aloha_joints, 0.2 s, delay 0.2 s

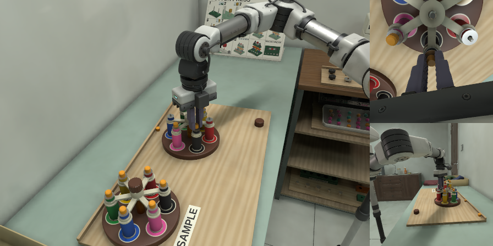R joints 34 104 -87 107 -76 89 -74, 682 172 118, 0 0 -100, -54 -84 0, 13. Torso joints 523. Base. Camera 406 742 576, 39 -71 -58, -89 -45 -5
[0.589, 1.813, -1.520, 1.876, -1.324, 1.548, -1.286, 0.12, 0.523, 0.000, 0.000, 0.000]

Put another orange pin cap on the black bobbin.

[0.589, 1.811, -1.522, 1.877, -1.326, 1.545, -1.285, 0.23, 0.523, 0.000, 0.000, 0.000]
